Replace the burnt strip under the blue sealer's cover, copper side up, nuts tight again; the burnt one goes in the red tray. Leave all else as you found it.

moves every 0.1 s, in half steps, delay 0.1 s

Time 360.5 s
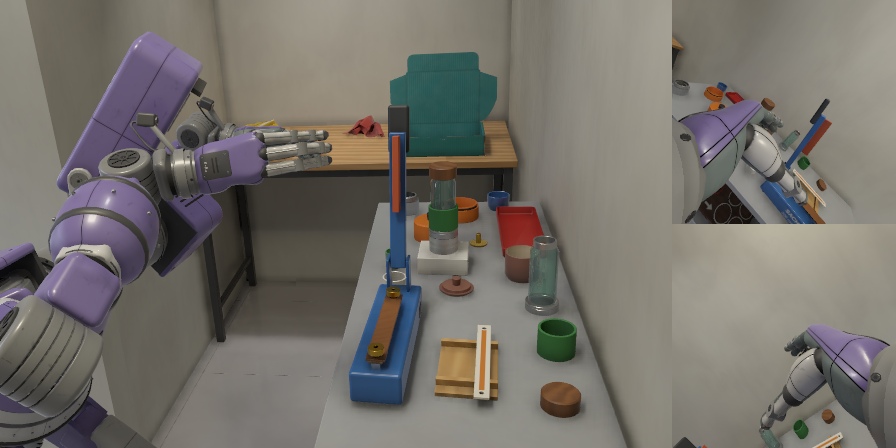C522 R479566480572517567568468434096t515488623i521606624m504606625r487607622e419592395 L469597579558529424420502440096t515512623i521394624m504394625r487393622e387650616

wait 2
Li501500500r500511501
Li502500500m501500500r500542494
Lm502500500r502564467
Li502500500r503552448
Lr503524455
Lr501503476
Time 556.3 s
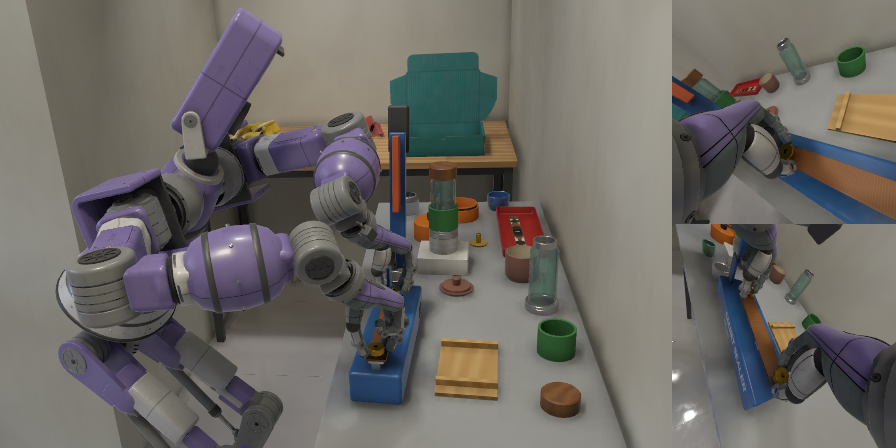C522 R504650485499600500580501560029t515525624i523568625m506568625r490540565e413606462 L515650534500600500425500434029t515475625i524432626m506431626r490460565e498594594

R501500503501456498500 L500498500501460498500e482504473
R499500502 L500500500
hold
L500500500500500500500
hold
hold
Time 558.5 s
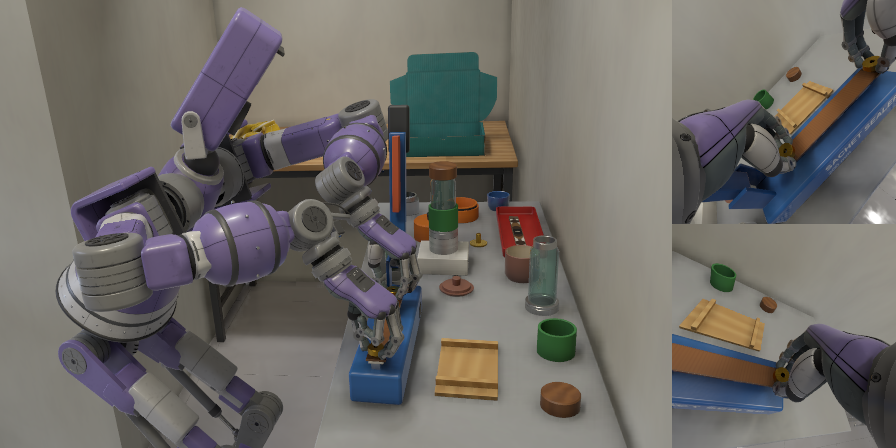C522 R504650486500600501580500440020t515529624i524563625m506563625r490541560e417601463 L515650534500600501416500555019t515471624i524437626m506437625r490459558e507594622

Ri499495499r500501497 L500500500500514500500
R500500500499502502500t502511498m500493498
Rt501508498i499497499m500495498
Rr500501499
R498500499500498500500t501505499i500498500m500497499 Lt500491498i499505499m500504499r500499500
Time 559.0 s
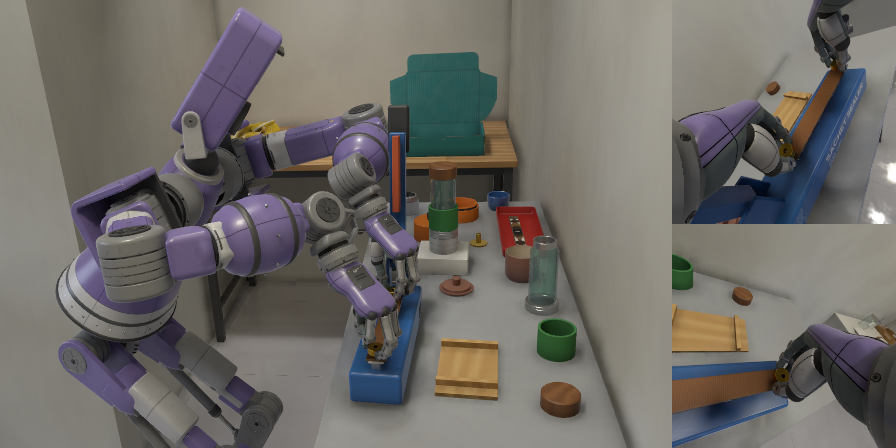C522 R504650485500600500565500424020t515528624i523563625m506563626r490542556e423599465 L515650534500600500429500571019t515471625i524437626m506437625r490458556e508597627

R498500499500494500500t500501500i500499500m500499500r500500501 L500500500500496500500t500498500i500501500m500501500r500499500
R500500500500486500500t500499500i500501500m500501500r500499501 L500500500500486500500t500501500i500499500m500499500r500501500
R500500500500472500500t500499500m500501500e476500494 L500500500500470500500t500501500i500498500m500498500r500501500e496486478
R500500500502450501500t500498500i500502500m500502500 L500500500500450500500t500502500i500498500m500498500
R500500500502422501500t500498500i500503500m500503500 L500500500502422501500t500502500i500498500m500498500
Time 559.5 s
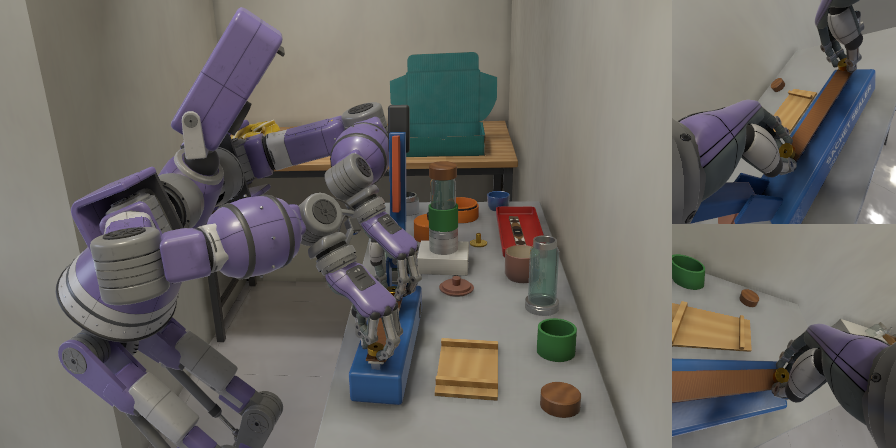C522 R504650485500600500573500432023t515526624i524564625m506564626r490542557e420600464 L515650534500600500422500562023t515473625i525435626m506435626r490458556e508595625

R498502499500404500500t500498500 L499500497502404501500t500503500i500497500m500497500e481484416
R498500499501404498500t500499500m500502500 L499500497500404500500t500502500i500497500r500501503
R500498500501406498500i500501500m500502500r500499504 L500500500501406498500t500500499r500501505
R501500498501408498500t500501500i500501500r500499505 L500502500501408498500i499499499r500501505e469496421
R501500498501410498500r500498506 L500500500501410498500t500499500r500501506
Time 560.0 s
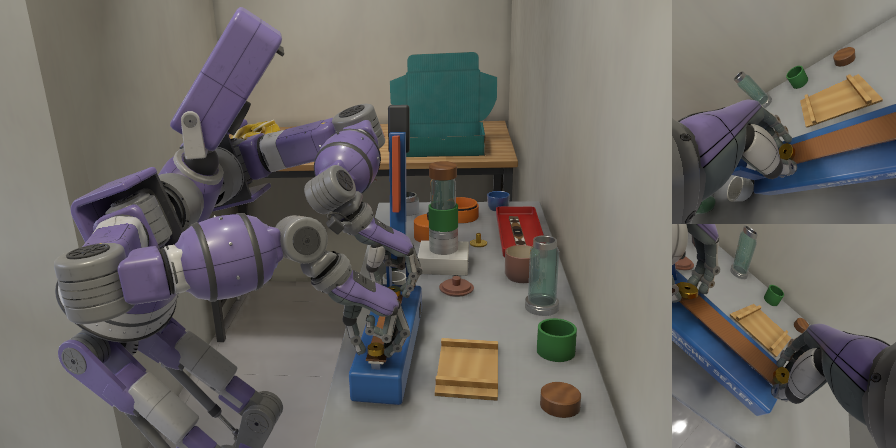C522 R504650486499600500600501508028t515525624i524567625m506568626r490542558e409605461 L515650534500600500401500485029t515476625i525431626m506432626r490459559e503593605

R501500498500404500500r500499505e538502504 L500498500500406500500r500501505e468514427
R500500500500402500500 L500502500502404501500r500500504e464518430
R501498503501426498500r500500502 L500500500502428501500
R501500503501464498500 L498498499501466498500i500501500
R499500502500492500500r500500501 L500500500
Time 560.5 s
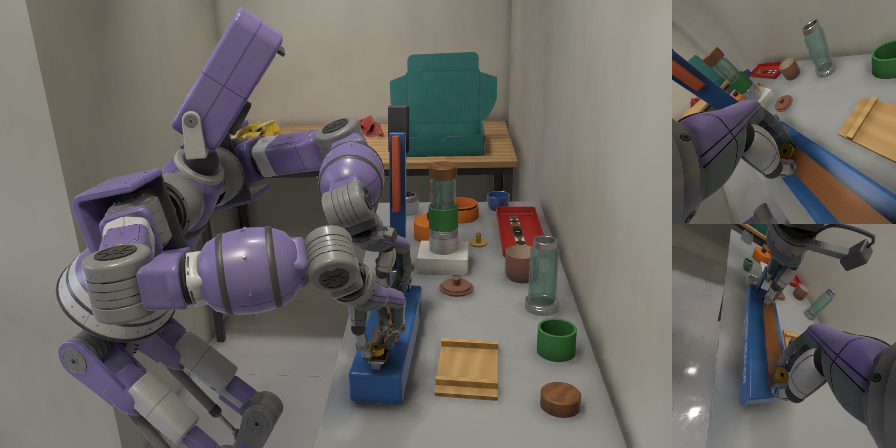C522 R504650485500600500563500578028t515526624i524568625m506569626r490540565e418606463 L515650534499600500443500418028t515475625i524431625m506432626r490460565e495596587

hold
Rt500501500m500499500 Lt500498500m500501500
Rt500505500i500495500m500494500 Lt500494500i500504501m500506500
R500500500500504500500t500505500 L500500500500502500500i500504501
R500500500500508500500t500501500i500495500m500494500 L500500500500508500500t500499500i500505500m500506500
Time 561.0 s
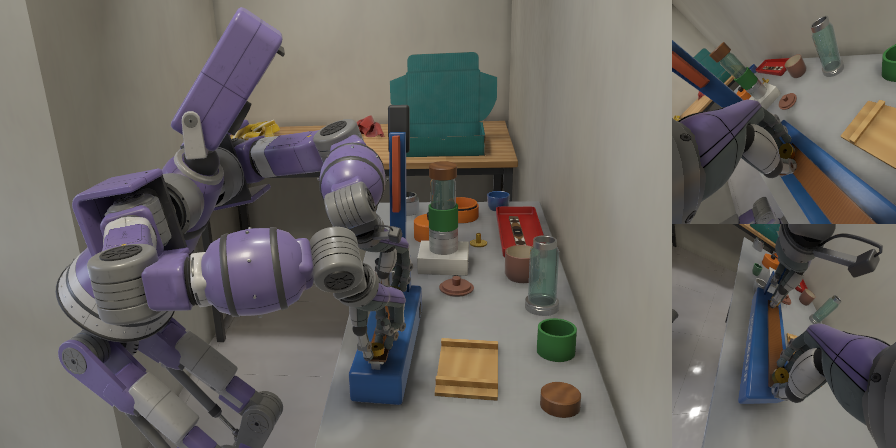C522 R504650485500600500560500580026t515527624i524567625m506567626r490540566e419606463 L515650534500600500446500416025t515473625i524433625m506433626r490460566e494596586

R500500500500510500500t500499500i500495500m500499499 L500500500499512502500i500507499m500501499e503490508
R500502500500518500500t501506498i500498499m500497498 L500502500499520502500t500493499i500504499m500503499
R500502500500530500500t501513497i499497499m500495498r500501498 L500502500500530500500t500487497i499505499m500505498r500500498
R499500497499550502500t502516496i499497498m500494498r500500497 L500500500500548500500t501483496i499506498m500507498r500500497
R500500500499574502500i499495498 L500500500500572500500t500487496i499506498m500505498e531500554
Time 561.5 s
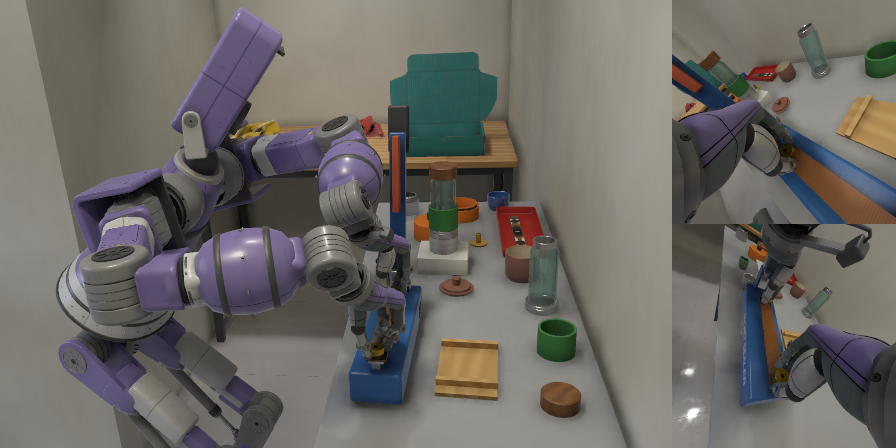C522 R504650486500600500572500570020t514528624i524563625m506563625r490540566e416606462 L515650534500600500433500426021t516472625i524436626m506436626r490460565e496594589

R500500500500586500500i499494498r500500497 L502500501500586500500r500500497e530486565
R500500500500590500500t502514496i499493498m500493497r500500497 L502500501500590500500t500486496i499507498m500506497r500500497
R500500500500592500500 L500500500500590500500t500485496
R502500501500596500500r500501497 L500500500499594502500t500483495i498508497m500507497r500500497
R502500501500600500500 L500500500499600502500i498508498
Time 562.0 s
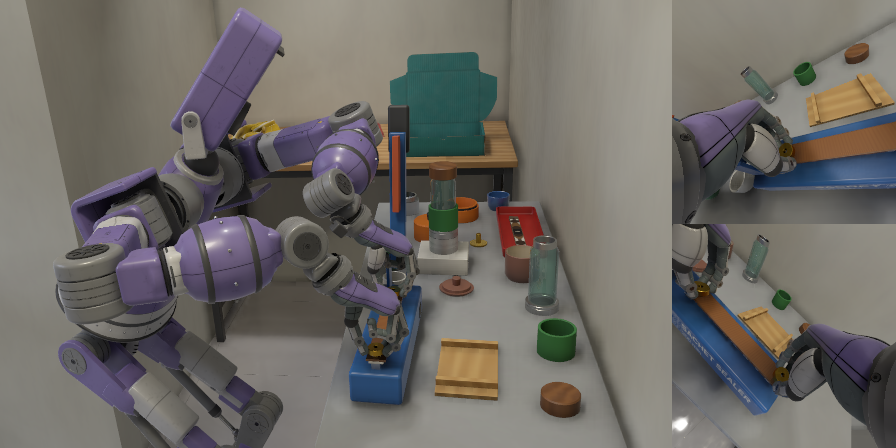C522 R504650485499600500600501501019t515530624i524564625m506563625r490540561e409604461 L515650534500600501400500493019t516471625i524437626m506437625r490460561e503591606

R502500501500604500500 L502500501499602502500r500499497
R502500501500602500500r500501497 L502500501499600502500
R502500501498568499500 L502498501498564499500e508512554
L500500500498526499500r500499499
hold
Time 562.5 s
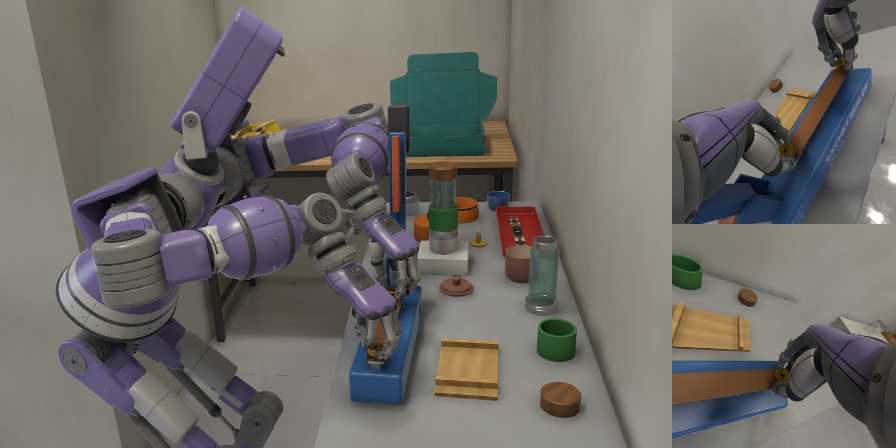C522 R504650486501600500567500426019t514529624i524563625m506563625r490542557e422601464 L515650534500600500428500570019t516471625i524436626m506437625r490459557e508596627

hold
R500500500499496502500t503512497i499495499m500494498r500501500 L500500500499494502500t499487497i499507498m500505498r500499499
R500500500500490500500t501504499i500498499m500498499 L500500500500488500500t500495499i500503499m500502499r500499500
R500500500502476501500t500499500i500501500m500501500r500499500 L500500500502476501500t500501500i500499500m500499500r500501500
R500500500502458501500i500501500r500499500 L500500500502458501500m500499500r500501501
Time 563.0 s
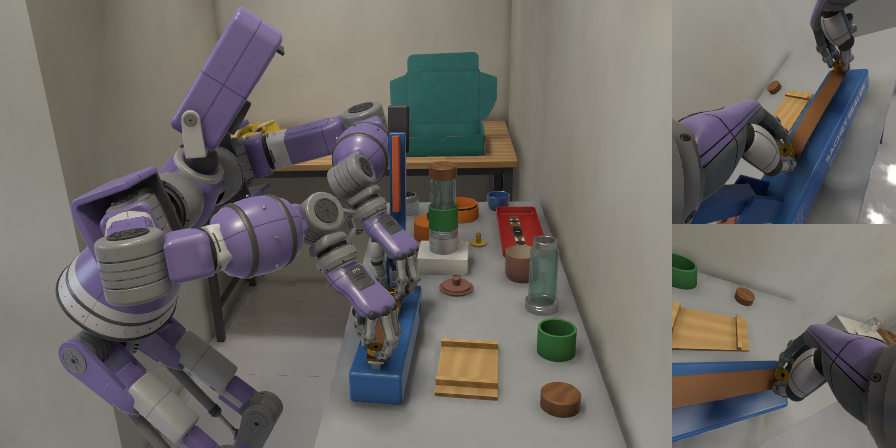C522 R504650485500600500568500427020t515529624i524563625m506563625r490543556e422601464 L515650534500600500427501568020t516471625i524437626m506437625r490457556e508596627

R500500500500430500500t500498500i500502500m500502500 L500500500500430500500t500502500i499498500m500499500
R500502500500408500500t499498500i500502500m500502500 L500500500500408500500t501502500i499498500m500498500e481482418
R498500499500402500500t499498500i500502500m500502500 L501500498501400498500t501503500i500496500m500497500
R499500497501406498500e471508496 L501500498503404499500e483496446
R501500498503408499500m500502500r500500502 L500500500502408501500t500501500i500497500r500500501e472500420
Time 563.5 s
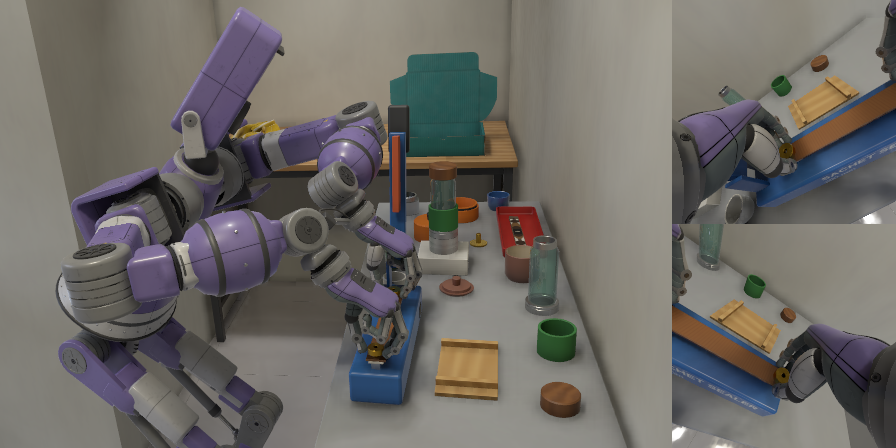C522 R504650486499600500599501485026t514526624i524566625m506567625r490542556e410605461 L515650534500600500400500508027t516474625i523433626m506433626r490458557e505593611

R501500498502410501500t501500500i500501500r500499505 L498500499503410499500t499500500i500499500r500501504e465498419
R501500498500404500500r500498506 L498500499503406499500i500500499r500501505
R500500500501400498500r500499506 L500500500501402498500r500501506e465518428
R501500503501416498500i499501500r500500505 L500500500500418500500t499499500i500501500r500501505e468510441
R501498503501454498500 L500500500500456500500i500501500
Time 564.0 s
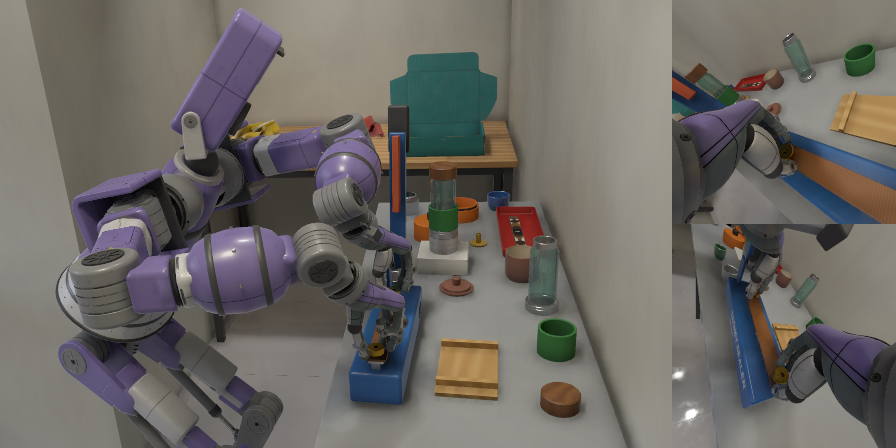C522 R504650485499600500575500567028t515525624i524567625m506569625r490540562e415607462 L515650534500600500431500428029t516476625i524431625m506432626r490459562e497595590

Ri500501500 L500500500r500500502
hold
hold
R500502500500502500500t500505500i500496500m500495500r500500501 L500500500500502500500t500493500i500505500m501505500
R500502500500504500500 L500500500500504500500
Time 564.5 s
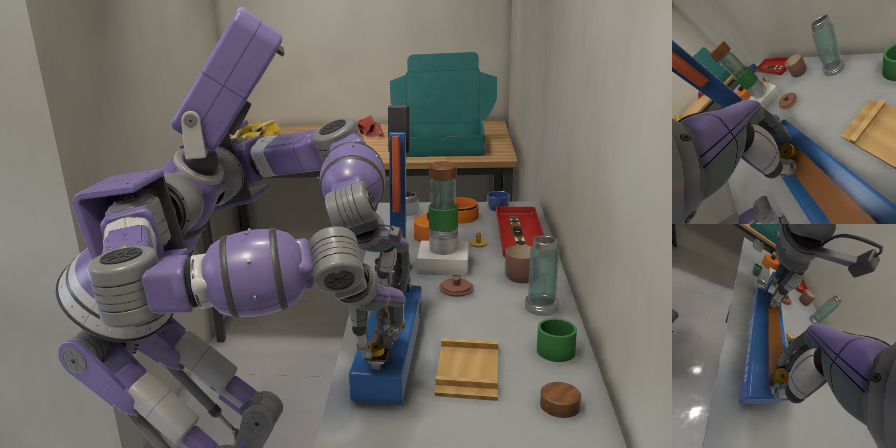C522 R504650486500600501560499580029t515525624i524568625m506569625r490541565e419607463 L515650534500600500446500416028t515475625i524432625m506432626r490460566e494596586

R500500500500508500500t500502500i500496500m500495500 L500500500500510500500t500496500i500505500m500505500
R500500500500514500500t500499500i500496500m500494500 L502502501500514500500t500496499i500501500m500502499
R500500500500524500500i500496500m500499499 L502502501500524500500t501491497i499503499m500504498r500500499
R500500500500536500500i500495500 L500500500500536500500t501485495i499506498m500505497r500500497
R499500497499562502500t501506499i499500500m500497499 L500500500500560500500t501482495i499507498m500506498e524494541
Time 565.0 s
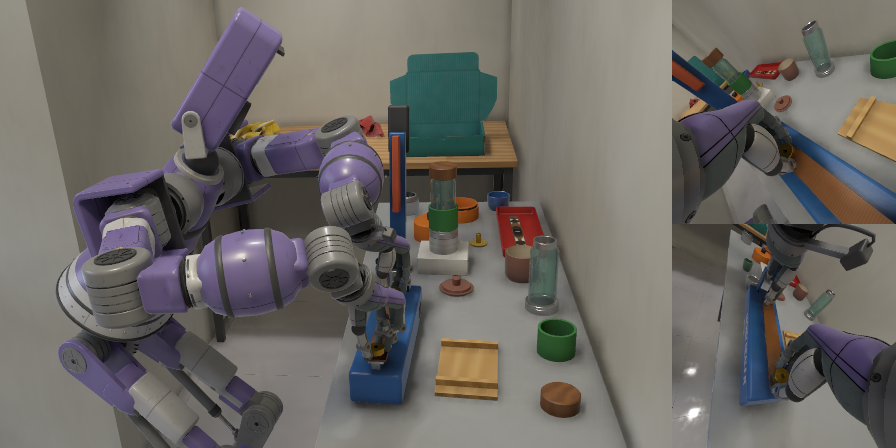C522 R504650486500600501569499573023t514526625i524563625m506563626r490541566e417607462 L515650534500600500436500423022t515472625i524435626m506436625r490460565e495595589

R499500497499584502500t501510498i499498499m500494499r500500498 L502500501500582500500r500500497
R500500500498590499500t501513497i498495498m500492498r500500497 L502500501498590499500r500500497e529480571
R500502500500592500500t501513497i499493498m500491497e482486500 L502500501500594500500
R500500500500594500500t501514496i499493498m499491496r500500497 L502500501500594500500t500484495r500500497e530504581
R500500500500600500500r500500497 L503500499499598502500
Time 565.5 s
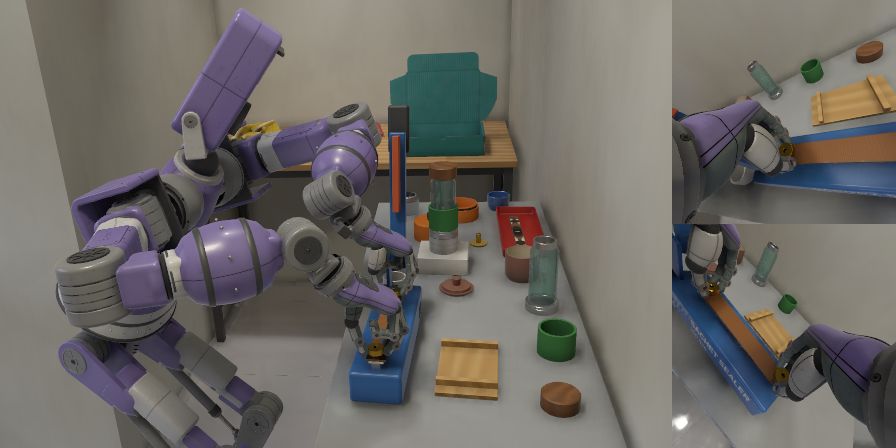C522 R504650486500600500600500509020t515529624i524563625m506563626r490541564e409605461 L515650534500600500401500484020t516470625i524436625m506436625r490460561e502591604

R500500500500604500500 L502500501499602502500t499484495r500499497
R500500500500602500500r500501497e568472517 L502500501499602502500e519518586
R501500498500586500500 L503500499498584499500
R500500500498546499500 L503498499498546499500i499507498r500499499
R500500500t501511497i499494498r500501497 L501498498
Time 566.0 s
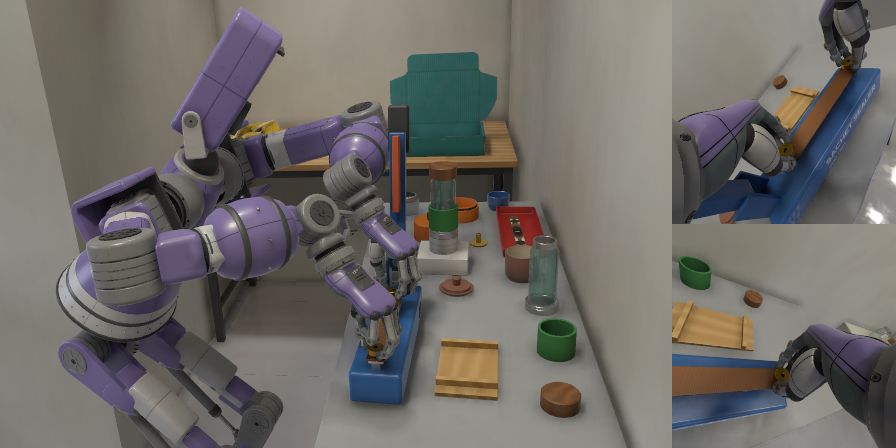C522 R504650486500600501569500428019t515529624i524563625m506563625r490542559e421600464 L515650535500600501426500567019t516470625i524436625m506436625r490459557e508596626

Rt501509498i499496499m501493498
Lr499499499
Rt500505499i499498499m500496499 L501500498499498502500t499491498i499504499m500504499r500499500
R500500500502496501500t500501500i500499500m499499500r500500501 L501500498499494502500t500499500i500501500m500501500r500501500
R500500500502484501500t500499500i500501500m499501500 L500500500500484500500t500501500i500499500m500499500r501501501
